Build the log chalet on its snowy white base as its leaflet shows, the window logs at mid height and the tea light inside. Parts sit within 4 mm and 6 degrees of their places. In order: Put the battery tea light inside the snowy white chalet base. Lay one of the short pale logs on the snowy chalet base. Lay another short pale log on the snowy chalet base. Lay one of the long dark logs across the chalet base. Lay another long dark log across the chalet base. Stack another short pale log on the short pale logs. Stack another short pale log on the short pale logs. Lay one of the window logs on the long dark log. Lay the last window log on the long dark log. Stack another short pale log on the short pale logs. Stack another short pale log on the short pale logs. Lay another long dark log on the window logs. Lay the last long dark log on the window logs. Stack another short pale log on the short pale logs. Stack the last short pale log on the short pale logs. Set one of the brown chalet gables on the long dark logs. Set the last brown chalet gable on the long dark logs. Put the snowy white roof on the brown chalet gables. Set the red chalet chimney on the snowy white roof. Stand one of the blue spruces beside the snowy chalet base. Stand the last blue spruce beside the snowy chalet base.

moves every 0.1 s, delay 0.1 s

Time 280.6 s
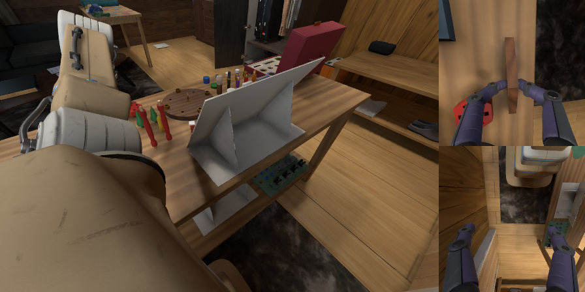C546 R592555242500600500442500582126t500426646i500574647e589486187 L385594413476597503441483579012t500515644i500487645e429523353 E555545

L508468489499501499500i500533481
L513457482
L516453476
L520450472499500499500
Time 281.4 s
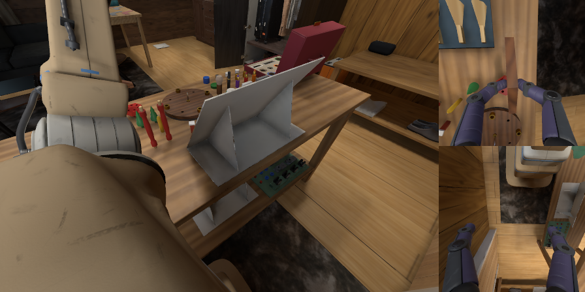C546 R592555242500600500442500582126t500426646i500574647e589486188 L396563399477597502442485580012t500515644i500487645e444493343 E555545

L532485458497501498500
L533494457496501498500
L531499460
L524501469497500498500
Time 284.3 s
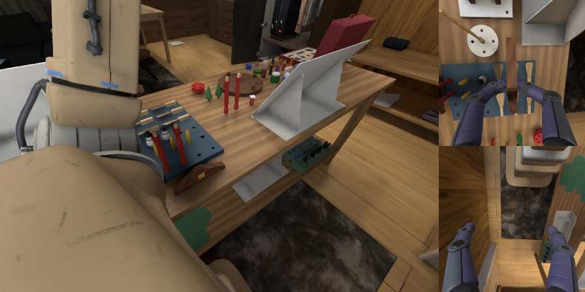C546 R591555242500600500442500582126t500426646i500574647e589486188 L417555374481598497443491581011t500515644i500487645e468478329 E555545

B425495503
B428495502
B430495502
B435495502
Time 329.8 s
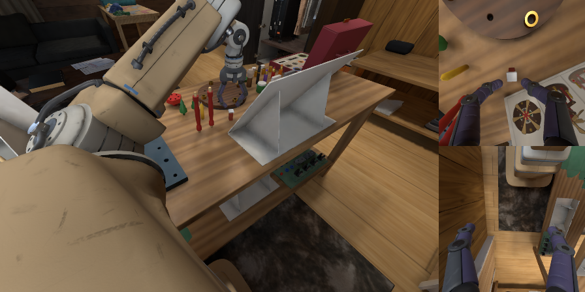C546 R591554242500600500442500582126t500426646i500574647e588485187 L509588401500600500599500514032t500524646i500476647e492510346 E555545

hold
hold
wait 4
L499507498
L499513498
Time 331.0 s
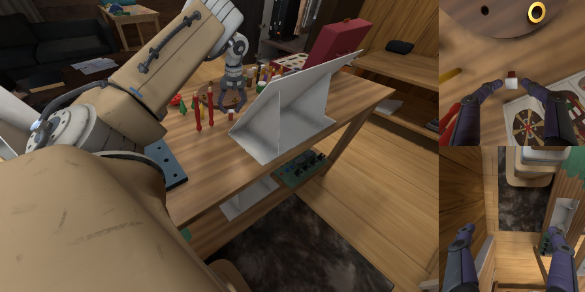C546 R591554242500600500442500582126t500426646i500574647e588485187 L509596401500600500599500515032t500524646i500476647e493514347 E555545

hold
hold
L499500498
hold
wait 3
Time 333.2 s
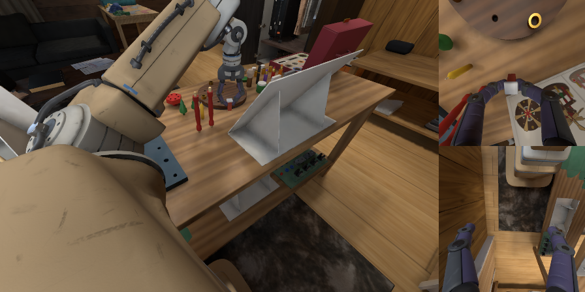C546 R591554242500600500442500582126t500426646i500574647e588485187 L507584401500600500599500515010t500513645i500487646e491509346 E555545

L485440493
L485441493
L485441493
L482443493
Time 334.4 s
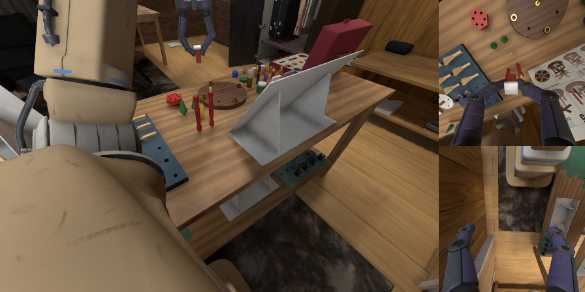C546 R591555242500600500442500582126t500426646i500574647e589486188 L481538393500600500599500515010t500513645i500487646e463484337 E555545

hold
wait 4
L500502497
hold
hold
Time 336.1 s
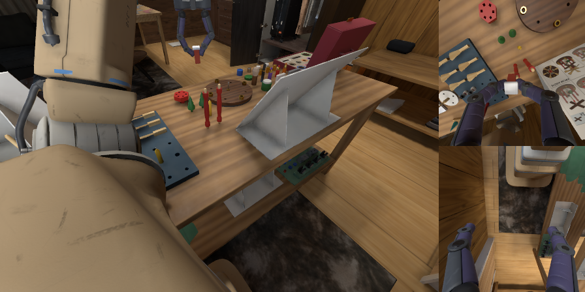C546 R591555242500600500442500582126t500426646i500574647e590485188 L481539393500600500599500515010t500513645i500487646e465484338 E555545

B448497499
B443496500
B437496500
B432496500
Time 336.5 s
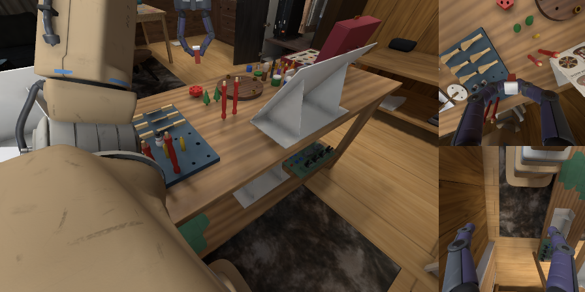C546 R591555242500600500442500582126t500426646i500574647e588485187 L481539393500600500599500515010t500513645i500487646e463484337 E555545

B430495499
B427495499
B424495500
B423495500
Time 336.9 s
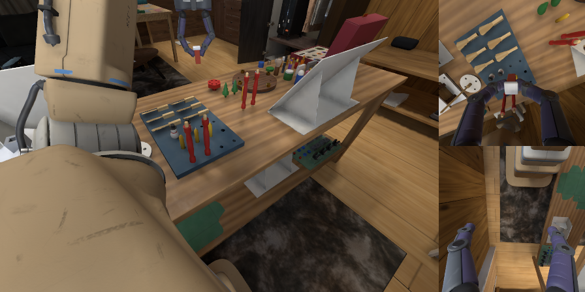C546 R591555242500600500442500582126t500426646i500574647e588485187 L481539393500600500599500515010t500513645i500487646e463484337 E555545

B424495500
B424495499
B425495499
B429495500
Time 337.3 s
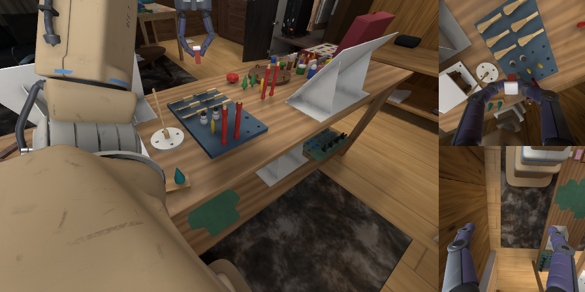C546 R591555242500600500442500582126t500426646i500574647e592486190 L481539393500600500599500515010t500513645i500487646e467484339 E555545

B430495500
B434496500
B438496500
B444496500
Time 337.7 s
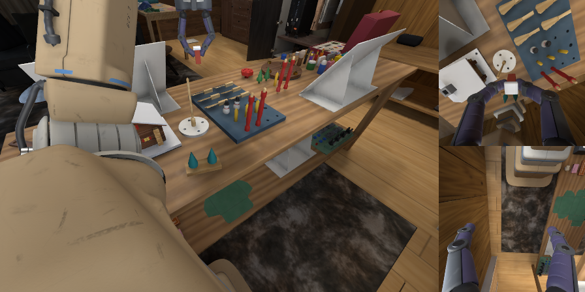C546 R592555242500600500442500582126t500426646i500574647e591486190 L481539393500600500599500515010t500513645i500487646e466484339 E555545

B449496499
B455497499
B461498500
B468498500
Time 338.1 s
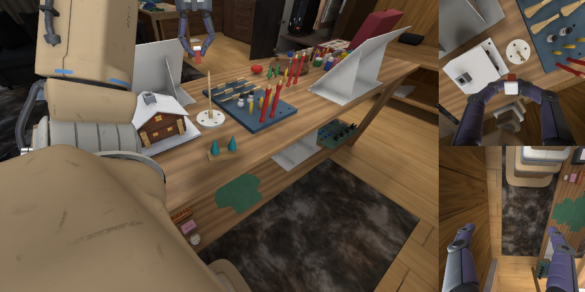C546 R592555242500600500442500582126t500426646i500574647e590486189 L481539393500600500599500515010t500513645i500487646e465484339 E555545

B476498500
B484499500
B492500500
hold
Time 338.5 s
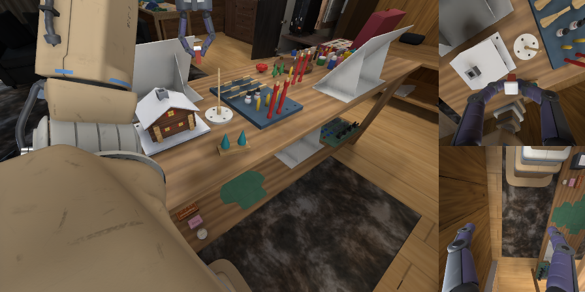C546 R592555242500600500442500582126t500426646i500574647e589486189 L482539394500600500599500515010t500513645i500487646e464484338 E555545

hold
hold
hold
hold
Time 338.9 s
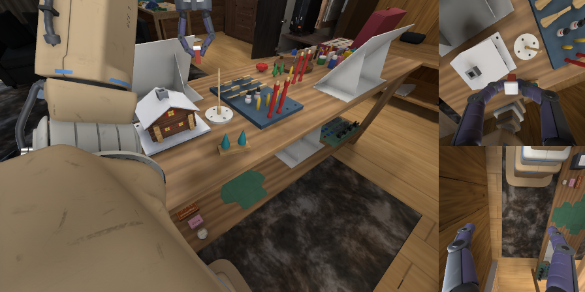C546 R591555242500600500442500582126t500426646i500574647e588486188 L481539393500600500599500515010t500513645i500487646e463484337 E555545

hold
L498502497
L492504495500497500500
L483507492500493500500e504491489
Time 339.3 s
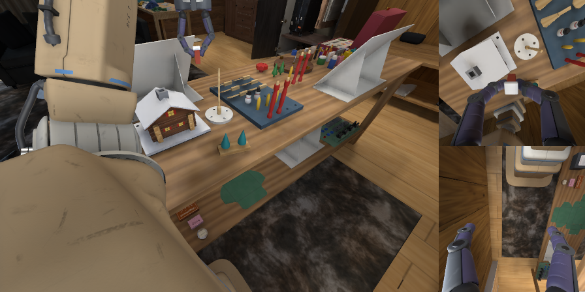C546 R591555242500600500442500582126t500426646i500574647e588486188 L481539393500600500599500515010t500513645i500487646e463484337 E555545

L470512488500488500500e510486482
L458516485500483500500e513488482
L450519484501480500500e513493488
L449521484500479501500
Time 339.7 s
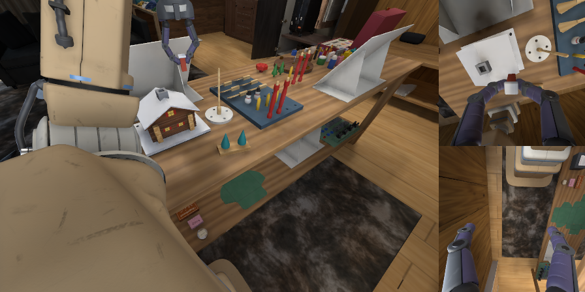C546 R591555242500600500442500582126t500426646i500574647e588486188 L467544389501600500594499534010t500513645i500487646e468480331 E555545

L457521486500483501500
L468520489500487501500
L481516492500493501500
L490512495
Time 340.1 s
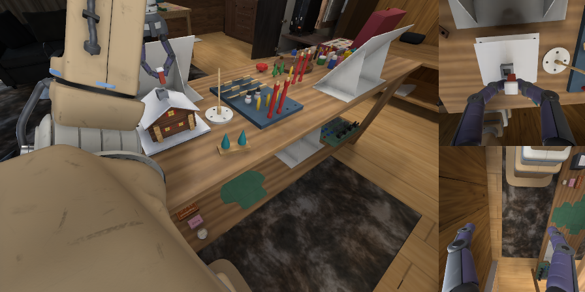C546 R591555242500600500442500582126t500426646i500574647e589486188 L451552384501600500584499554010t500513645i500487646e472480330 E555545

L496506497500499501500
hold
hold
hold
hold
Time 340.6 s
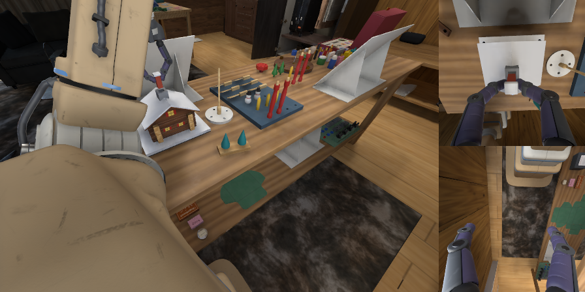C546 R591555242500600500442500582126t500426646i500574647e588486188 L450554384500600500583500555010t500513645i500487646e473481331 E555545

hold
L500500498
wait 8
L500502499
L501504499
L501505499
L500506499
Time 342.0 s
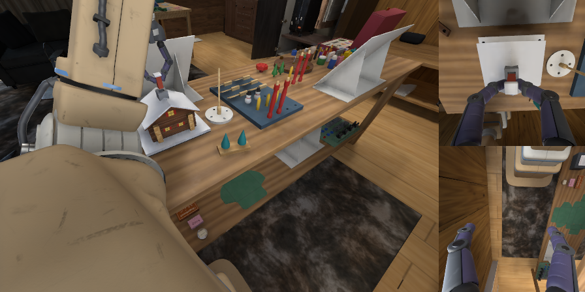C546 R591555242500600500442500582126t500426646i500574647e588486188 L450555384500600500583500555010t500513645i500487646e473481332 E555545

L500506499500500500500
L499507498
L500507498
L500506498
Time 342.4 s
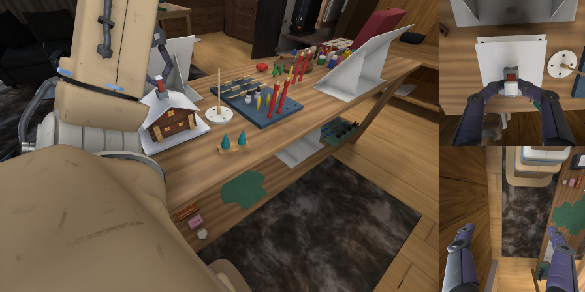C546 R591555242500600500442500582126t500426646i500574647e588486188 L450557384500600500583501555010t500513645i500487646e474482333 E555545

L500506499
L500506498
L500507498
L500506498
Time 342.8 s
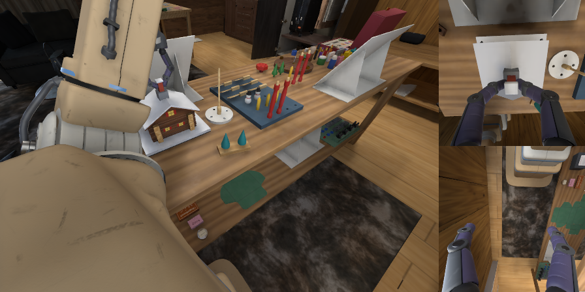C546 R592555242500600500442500582126t500426646i500574647e589486188 L450560384500600500583501555010t500513645i500487646e476484334 E555545

L499505499500500500500
hold
hold
hold
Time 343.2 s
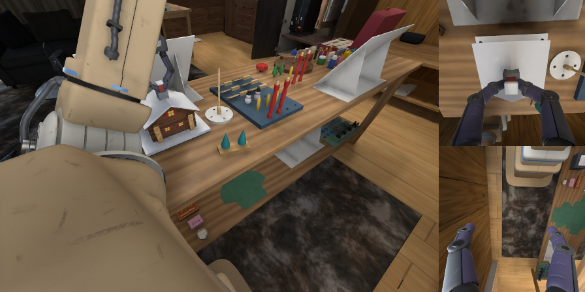C546 R591555242500600500442500582126t500426646i500574647e588486188 L450561384499600499583501555010t500513645i500487646e476484334 E555545

Lt500490496i500515494
Lt500499500i500502500
L500501498t500502500i500498500
Lt500504500i500496500
Lt500509500i500491500
Lt500516500i500485500
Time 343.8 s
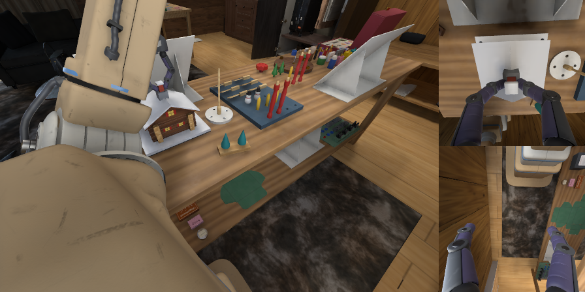C546 R591555242500600500442500582126t500426646i500574647e588486188 L450561384499600499583501555016t500516646i500483646e476484334 E555545

Lt500512500i500489500
Lt500506500
hold
hold
L500498498
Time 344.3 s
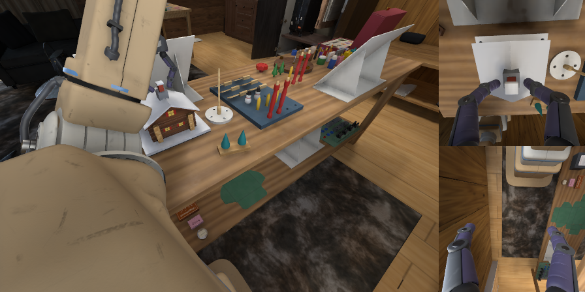C546 R591555242500600500442500582126t500426646i500574647e588486188 L450561384499600499583501555041t500529646i500471646e476484334 E555545

L500493498
L504485497
L512474494
L523468489
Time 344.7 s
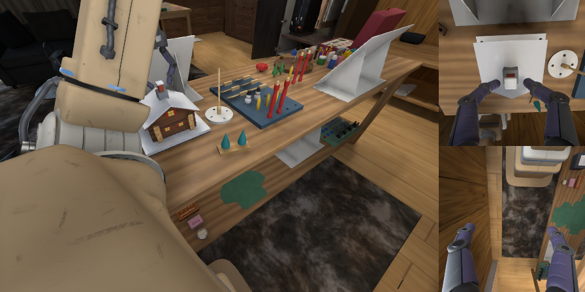C546 R591555242500600500442500582126t500426646i500574647e589486188 L451557384499600499583501555041t500529646i500471646e476483333 E555545

L535467485
L545474481
L553484478
L556495477499503500500
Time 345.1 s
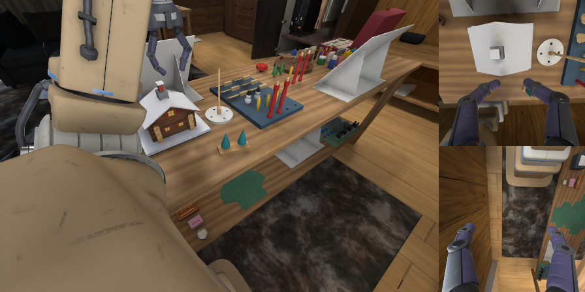C546 R592555242500600500442500582126t500426646i500574647e589486188 L467545378499600500583501555041t500529646i500471646e478477323 E555545

L554506478499509499500
L550519479500515499500e528505483
L546532480500521499500e531509483
L540541483500524499500e531514488
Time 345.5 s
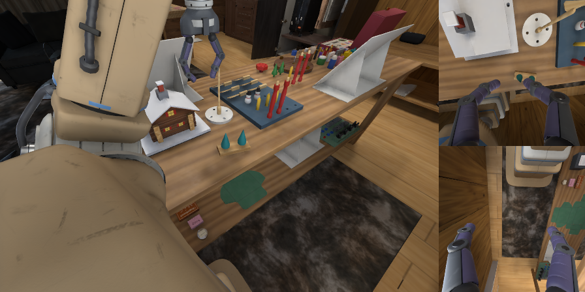C546 R591555242500600500442500582126t500426646i500574647e588485188 L489549370499600500591501542041t500529646i500471646e490477314 E555545

L537548485500526499500e533520492
L535551485500526499500
L535552485500526499500
L534550485500525499500
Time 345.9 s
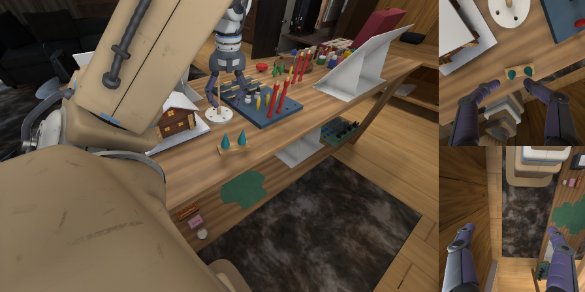C546 R591555242500600500442500582126t500426646i500574647e588485188 L504568364499600500600501507041t500529646i500471646e504485310 E555545

L530546487500522499500e522523496
L523538490501518499500e512513498
L514527494501511499500e505506500
L507515496501505499500e501502501
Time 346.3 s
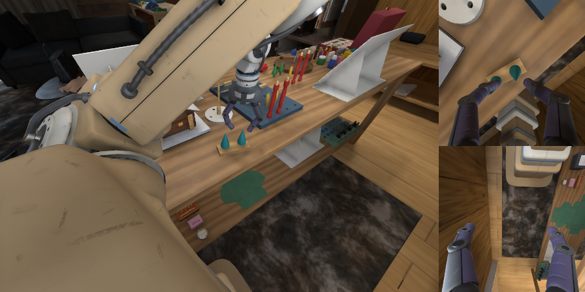C546 R591555242500600500442500582126t500426646i500574647e588486188 L516586360499600500597501478041t500529646i500471646e514495308 E555545

L501506498500502499500
hold
hold
hold
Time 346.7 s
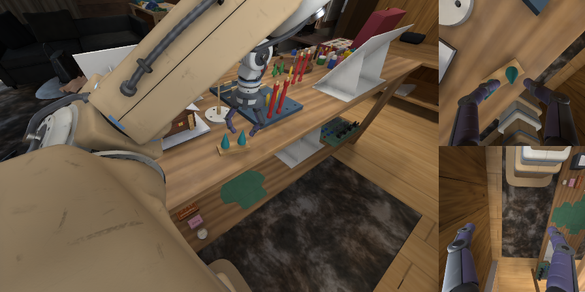C546 R591555242500600500442500582126t500426646i500574647e588485188 L517588360500600500597500475041t500529646i500471646e514496308 E555545

hold
hold
L499501500
hold
L499501500
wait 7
L499506499
L499513500
L499521500
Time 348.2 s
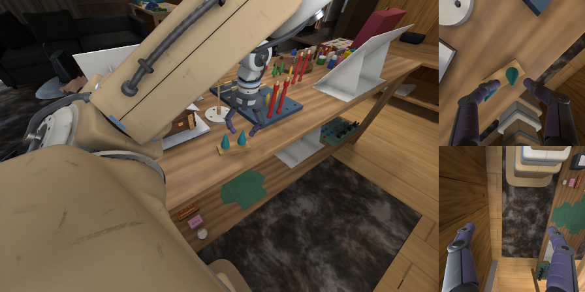C546 R591555242500600500442500582126t500426646i500574647e588485188 L517589360500600500597500475041t500529646i500471646e514496309 E555545

L499524500
L499520499501500500500
L499513499
L500506499
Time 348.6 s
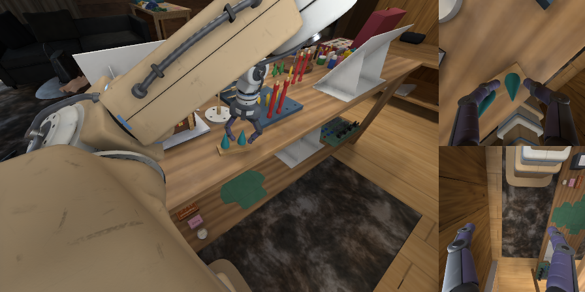C546 R591555242500600500442500582126t500426646i500574647e588485188 L517597360500600500597500475041t500529646i500471646e517501311 E555545

hold
L499501499
hold
Lt500495500i500505500
Li500510500
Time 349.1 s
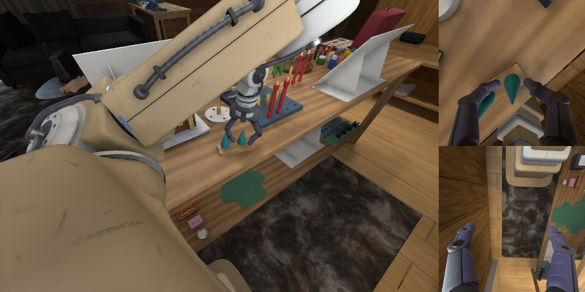C546 R591555242500600500442500582126t500426646i500574647e588485188 L517598360500600500597500475041t500529646i500471646e517502311 E555545

Li500504500
Lt500496500i500504500
Lt500496500i500503500
Lt500491498i500514496
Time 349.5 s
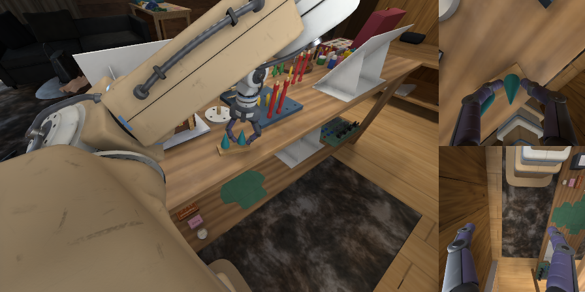C546 R591555242500600500442500582126t500426646i500574647e588485188 L517598360500600501597500475029t500523646i500478646e517502311 E555545

Lt500483493i500527488
Lt500478490i500533484
L499500499t500481492i500527488
L499496500t500482493i500526489
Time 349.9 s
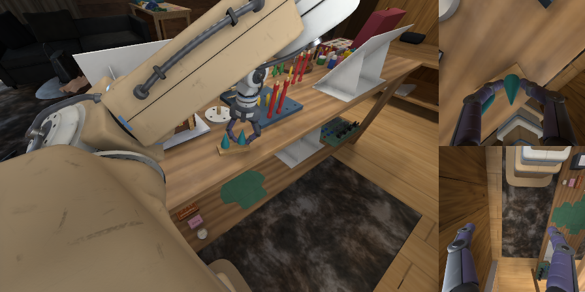C546 R591555242500600500442500582126t500426646i500574647e588485188 L517598360500600501597500475023t500520645i500481646e517502311 E555545

L498489501t500483494i500525490
L493479507t500484494i500524490
L487470514500501500500t500485494i500524491
L479463523500502500500i500523491
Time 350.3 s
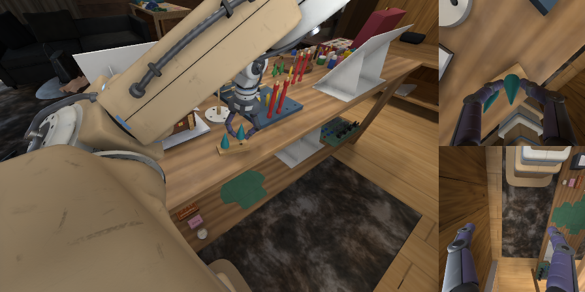C546 R591555242500600500442500582126t500426646i500574647e588485188 L515592362500600501597500475024t500521645i500480646e516500311 E555545

L474458531500503500500t500485495i500522492
L470458534499503500500t500486495e465478527
L469459535499504500500i500521492e461480529
L467464537500504500500t500487495i500520492e459486531
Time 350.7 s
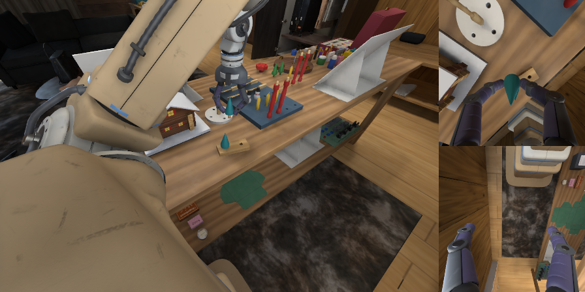C546 R591555242500600500442500582126t500426646i500574647e588485188 L504575375500600500596500471024t500521646i500480646e505491318 E555545

L466470539500504500500i500520493e457492534
L463482542500504500500i500519493
L462494544500504500500t500488496
L463509543501504500500
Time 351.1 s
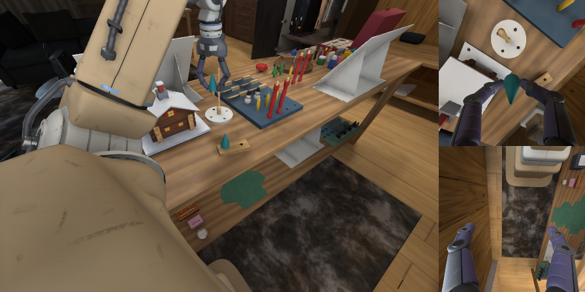C546 R591555242500600500442500582126t500426646i500574647e588486188 L490564392500600499594500465024t500521645i500480646e488488332 E555545

L464521541501504500500
L467532538501504500500
L469539536501503500500
L471543534501503500500i500518494
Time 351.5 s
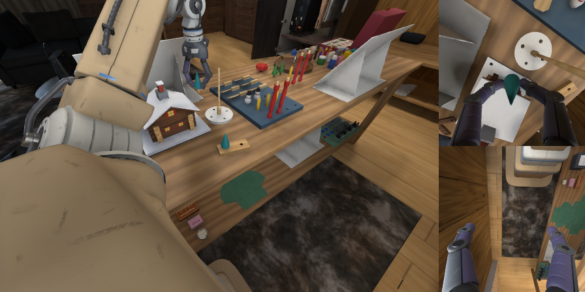C546 R591555242500600500442500582126t500426646i500574647e589486187 L476573409500600499592500460024t500521646i500480646e472499348 E555545

L473542531501504500500
L475538523
L481529511502502499500
L488521496t500489496i500517494
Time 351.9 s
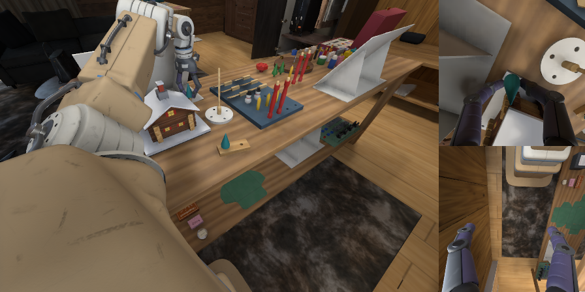C546 R592555242500600500442500582126t500426646i500574647e589486187 L465589420500600498590499457024t500521646i500480646e458519358 E555545

L494513484
L497505482
L498501486
L498501491
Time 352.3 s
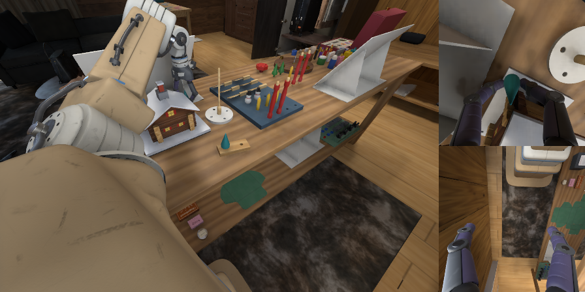C546 R592555242500600500442500582126t500426646i500574647e589486187 L462594416500600500590500456024t500521646i500480646e461518358 E555545

hold
hold
hold
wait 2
L500500496
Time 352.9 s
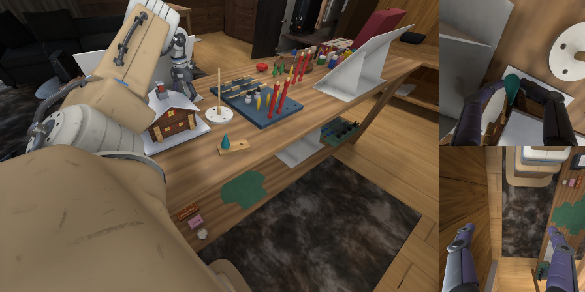C546 R592555242500600500442500582126t500426646i500574647e589486187 L462594415500600500590500456024t500521646i500480646e463516357 E555545

L501500495
hold
hold
hold
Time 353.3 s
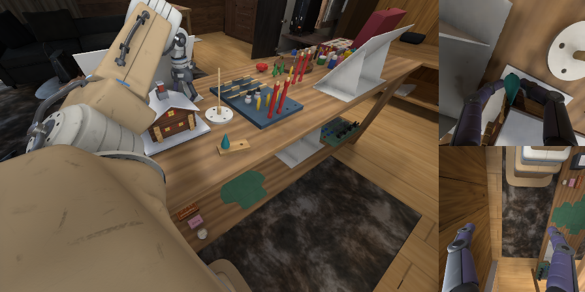C546 R592555242500600500442500582126t500426646i500574647e589486187 L462594414501600500590500456024t500521646i500480646e464516357 E555545

L499500498
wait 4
L500501498500500501500
L501502498501500502500
L501504498501500503500
